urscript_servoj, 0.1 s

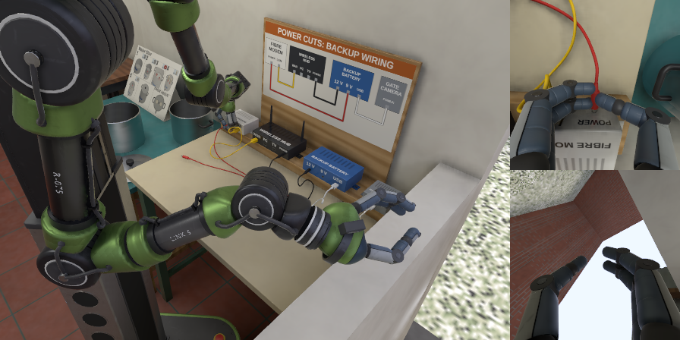R joints 1 -19 141 -16 -57 -52, 531 -202 459, 93 35 -8, -26 81 53, 22, tips 0 -20 146, 12 19 147, -12 19 147. L joints 78 20 56 -40 -61 -109, 124 737 51, -5 -5 -100, -70 71 0, 0, tips 0 9 124, 12 -8 130, -12 -9 130. Torso joints 830. Base. Camera 309 -620 865, -3 79 -61, 100 5 2
servoj([0.0157, -0.3357, 2.4582, -0.2836, -0.9898, -0.9112]) # right
rq_move(210) # right
set_thumb([0.000, -0.020, 0.146]) # right
set_index([0.012, 0.019, 0.147]) # right
set_middle([-0.012, 0.019, 0.147]) # right
servoj([1.3538, 0.3530, 0.9738, -0.7051, -1.0701, -1.9078]) # left
rq_move(254) # left
set_thumb([0.000, 0.009, 0.124]) # left
set_index([0.012, -0.008, 0.130]) # left
set_middle([-0.012, -0.009, 0.130]) # left
set_torso([0.830])
set_base([0.000, 0.000, 0.0000])

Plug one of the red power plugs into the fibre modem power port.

servoj([0.0136, -0.3343, 2.4574, -0.2859, -0.9914, -0.9098]) # right
set_thumb([0.000, -0.021, 0.146]) # right
set_index([0.012, 0.018, 0.146]) # right
set_middle([-0.012, 0.018, 0.147]) # right
servoj([1.3463, 0.3679, 0.9512, -0.7120, -1.0631, -1.8901]) # left
rq_move(255) # left
set_thumb([0.000, -0.008, 0.111]) # left
set_index([0.012, 0.009, 0.117]) # left
set_middle([-0.012, 0.010, 0.117]) # left
